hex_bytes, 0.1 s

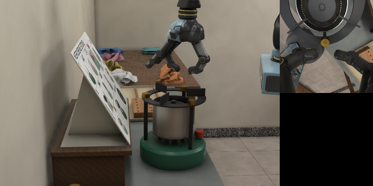R 147 298 1248, -3 100 2, -82 -3 57, 31, tips 0 -28 158, 30 121 161, 0 26 160, -30 125 157. Base. Camera 1369, 0 29 96, 100 0 0

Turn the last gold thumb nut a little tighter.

7FF7FD83A800800800CC4800800800800800800800800800800800800800800800
